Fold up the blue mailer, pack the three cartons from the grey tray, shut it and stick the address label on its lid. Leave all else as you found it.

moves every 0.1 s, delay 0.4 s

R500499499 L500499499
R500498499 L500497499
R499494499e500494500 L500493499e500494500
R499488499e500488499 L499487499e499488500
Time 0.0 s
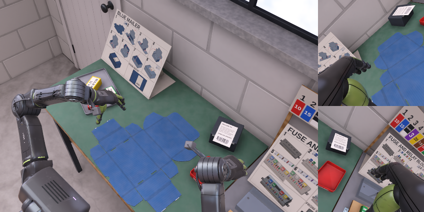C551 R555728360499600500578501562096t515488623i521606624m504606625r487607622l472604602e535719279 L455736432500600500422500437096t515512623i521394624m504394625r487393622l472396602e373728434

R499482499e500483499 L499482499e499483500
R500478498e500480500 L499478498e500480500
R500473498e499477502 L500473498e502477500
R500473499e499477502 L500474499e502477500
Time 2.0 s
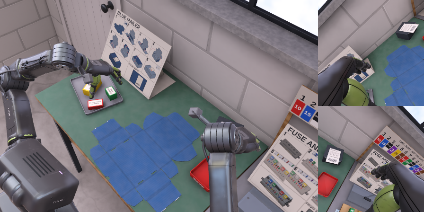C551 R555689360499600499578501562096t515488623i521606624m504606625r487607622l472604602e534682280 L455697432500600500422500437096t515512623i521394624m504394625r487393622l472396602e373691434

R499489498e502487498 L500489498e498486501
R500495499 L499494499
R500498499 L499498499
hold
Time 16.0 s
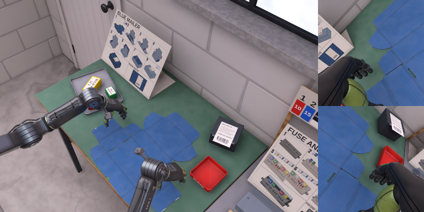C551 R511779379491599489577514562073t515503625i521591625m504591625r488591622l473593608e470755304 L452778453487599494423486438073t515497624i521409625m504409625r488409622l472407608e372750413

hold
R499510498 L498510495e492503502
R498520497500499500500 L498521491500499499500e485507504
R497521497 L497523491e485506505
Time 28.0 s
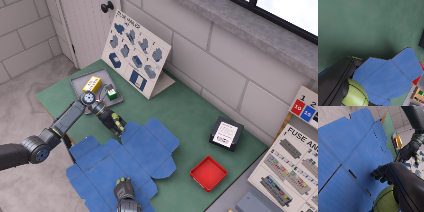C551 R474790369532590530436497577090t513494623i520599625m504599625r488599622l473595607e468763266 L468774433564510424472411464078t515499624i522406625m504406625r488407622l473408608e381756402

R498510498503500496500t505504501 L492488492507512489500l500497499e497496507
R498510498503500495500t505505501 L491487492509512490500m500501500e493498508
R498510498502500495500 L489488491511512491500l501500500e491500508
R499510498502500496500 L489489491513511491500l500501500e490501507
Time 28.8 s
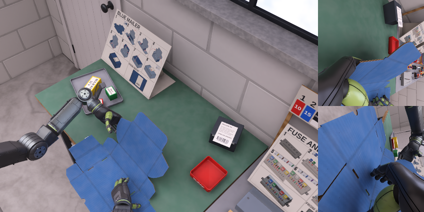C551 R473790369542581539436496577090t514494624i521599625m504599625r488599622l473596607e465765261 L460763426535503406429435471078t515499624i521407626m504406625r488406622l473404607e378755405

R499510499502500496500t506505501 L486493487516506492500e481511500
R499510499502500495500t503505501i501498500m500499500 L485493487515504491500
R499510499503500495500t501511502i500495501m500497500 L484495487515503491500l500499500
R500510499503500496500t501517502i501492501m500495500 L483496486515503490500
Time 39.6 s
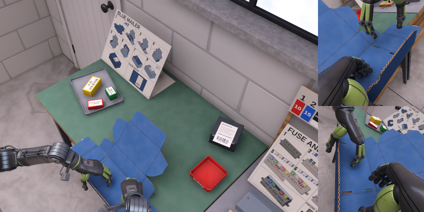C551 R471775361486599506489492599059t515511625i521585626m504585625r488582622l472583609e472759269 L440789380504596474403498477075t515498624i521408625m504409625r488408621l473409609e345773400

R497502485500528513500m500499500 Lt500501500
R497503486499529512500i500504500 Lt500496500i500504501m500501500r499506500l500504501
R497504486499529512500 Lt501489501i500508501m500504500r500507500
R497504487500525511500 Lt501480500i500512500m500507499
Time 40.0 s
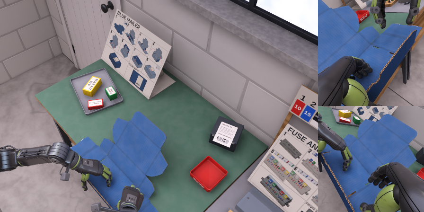C551 R469771354472595515532494595041t516522624i521577625m504580625r488581622l473582609e468762259 L440789380504596474403498477077t515500625i521408625m504409626r488408621l473409609e345773400

R498503493500514506500 Lm500506500l499498499
Lt500491499m500507500r499508501l499500499
R499499501 Lt500496499i500505500m500509500r499514501l499505499
Lt499499499i500505500m500510500r499516501l499507498
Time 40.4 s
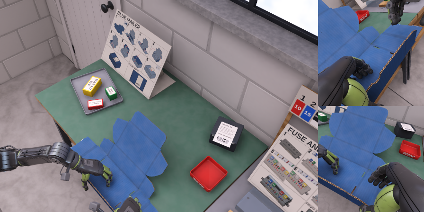C551 R468772348465589528568504573051t515514625i521580625m504580625r488581622l472583609e461766252 L440789380504596474403498477069t515495625i521414626m504409625r488410621l473416610e345773400

L497508499t499501500i500503500m500506500
L496504499t499503500
R501500501 L497502500t499503500i500498500
R504499505 L501502504t500503500
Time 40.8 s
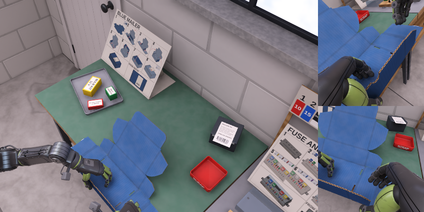C551 R468773347464588531574506567052t515513625i521580625m504580625r488581622l472583609e458768250 L441789380504596473403498477049t516484624i521422625m504418625r489411621l473420611e345773400

R506499508 L506502508
R507499509500501501500 L508502510t500501500
R507499507 L507503509m500499500
R504499504 L504507505
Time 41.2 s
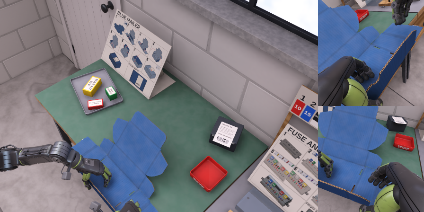C551 R468773347464588531573506568052t515513625i521580625m504580625r488581622l472583609e458768250 L441789380503596473403497477049t515486624i521424625m504421625r488421622l472424609e346772400

L500511501
L498511499500501502500i500499500
hold
Lt500499500
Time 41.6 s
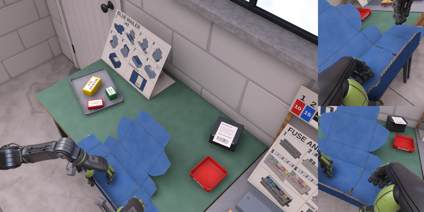C551 R471773350464588531574507567052t515513625i521580625m504580625r488581622l472583609e460768254 L444789383502596472403495477053t515490624i521423625m504421625r488426621l472424609e349771401

hold
hold
hold
R500500501
hold
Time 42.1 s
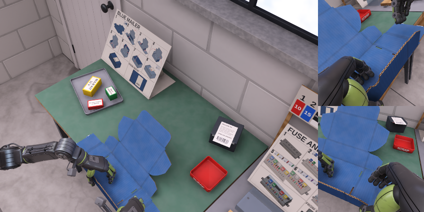C551 R471772350464588531574507567052t515513625i521580625m504580625r488581622l472583609e460768254 L444789384503596474403497478054t515490624i521422625m504421624r488427620l472424609e349771401

hold
R496513503500502500500
R494526505500503500500
R499526509500503500500
R507517513
R513509520
R515503525
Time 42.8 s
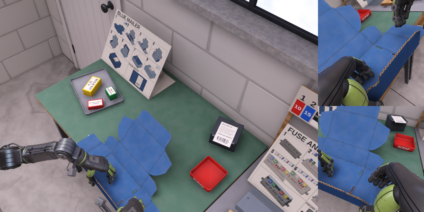C551 R470776351464588532575507566052t515513625i521580625m504580625r488581622l472583609e459768254 L444789384503597474403497478054t515490624i521422625m504421624r488427620l472424609e349771401

R510499530
R500499532
R488499530t501504499
R479499525
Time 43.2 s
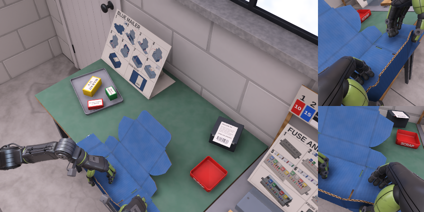C551 R474783357465588532576507564054t514512625i521580625m504580625r488581622l472583609e456771257 L444789384503597474403497478054t515490624i521422625m504421624r488427620l472424609e349771401

R472499516t503504499
R470499509t503502500
R479500504
R495500500t502498501
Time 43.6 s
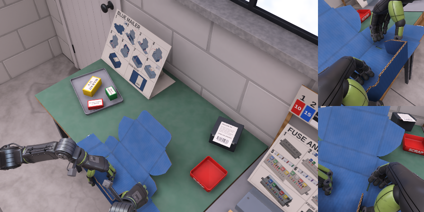C551 R472783370465588532576507564053t513513624i521580625m504580625r488581622l472583609e458773270 L445789384503597474403497478054t515490624i521422625m504421624r489428620l472424609e349771401

R519499493
R539498486t501496501
R547497479501497501500t500497500
R547497475503492503500t499499500
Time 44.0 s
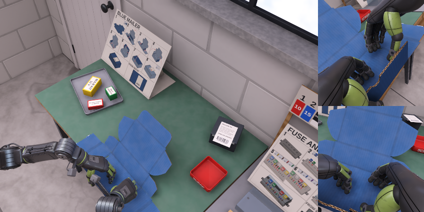C551 R462783373465588532576507564048t515518624i521580625m504580625r488581622l472583609e454775275 L444789384503597474403497478054t516491624i521422625m504421624r488427620l472424609e349771401

R545497472505489504500
R544498473505489505500
R541502487504491504500
R535506505503494503500
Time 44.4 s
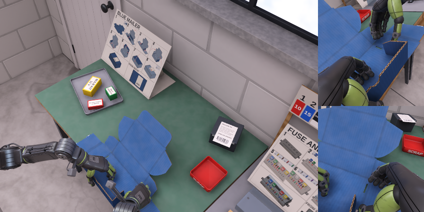C551 R478782367463587532574507567052t516513625i521580625m504580625r488581622l472583609e459772270 L444789384503597474403497478054t516491624i521422625m504421624r488427620l472424609e349771401

R519509522
R501508529
R485501519500500499500
R474493502
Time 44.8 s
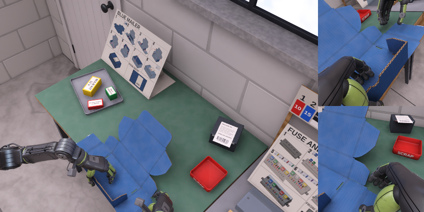C551 R496783359452582531563507578052t515513624i521580625m504580625r488581622l472583609e466765262 L445789384503597474403497478054t516491624i521422625m504421624r488427620l472424609e349771401

R470490489
R468491484e488508480
R466495488
R465498495
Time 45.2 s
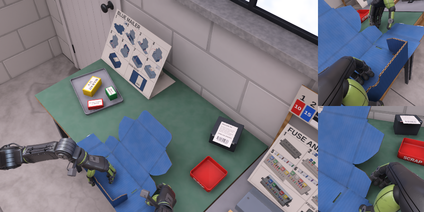C551 R495785367451582531561507579052t515513624i521580625m504581625r488581622l472583609e468765271 L445789384503596474402497478054t516491624i521422625m504422624r489428620l472424609e349771401

R468499503499503500500i501498501
R473500510499508501500
R479500513500513501500
R484500512501515500500i500498500
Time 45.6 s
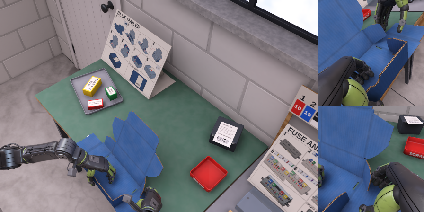C551 R482782362452582532562506578053t515513624i521582625m504580625r488581622l472583609e463768263 L445789384503597474403497478054t515491624i521422625m504421624r488428620l472424609e349771401

R490499507501510500500
R498499501
R510499488
R520498475i500500499
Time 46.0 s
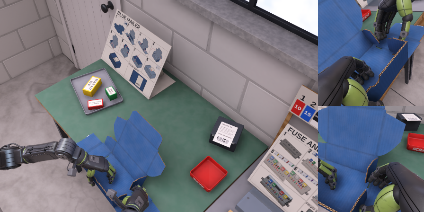C551 R472782365455582536570507571052t515513624i521580626m504580625r488581622l472583609e457772264 L445789384503597474403497478054t515490624i521422625m504421624r489427620l472424609e349771401

R524496468i500501499
R524495470i500501500
R515497482
R505498494
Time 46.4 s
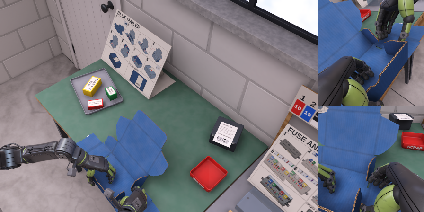C551 R472781365459582541577506564051t515514624i521579626m504580625r488581622l472583609e454774263 L445789384503596474402497478054t516490624i521422625m504421624r489427620l472424609e349771401

hold
hold
R502501496506493495500t500497500i500503500m500503500r500503500l500503500
R505501491514486491500t500494500i500506500m500505500r500506500l500506500
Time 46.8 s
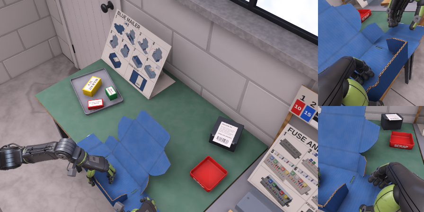C551 R481780353459581541576506564052t515513624i521580626m504580625r488581622l472583609e457769253 L445789384503597474403497478054t515490624i521422625m504421624r488427620l472424609e349771401

R506500487517484489500m500505500l500505500
R505499487517484489500t500495500i500505500m500505500r500505500l500503500e490496479
R504499488517483489500t500496500i500504500m500504500r500504500l500503500e490499486
R504498487517483489500t500494500i500505500m500505500r500505500l500505499e490503494
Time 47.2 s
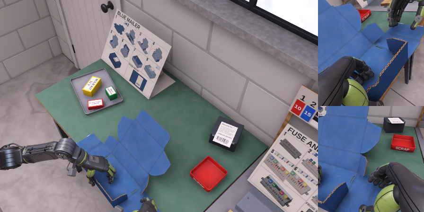C551 R481780353459581542574502568052t515513624i521580626m504581625r488581622l472583609e456769251 L445789384503596474403497478054t515490624i521422625m504421624r488427620l472424609e349771401

R504498486517483489500i500504500m500504500r500504500
R503498486517483489500t500494500i500505500m500506500r500505500l500504498
R502498486518483489500i500504500r500504500l500503499
R501498486517483489500t500494500i500506500m500506500r500506500l500505498
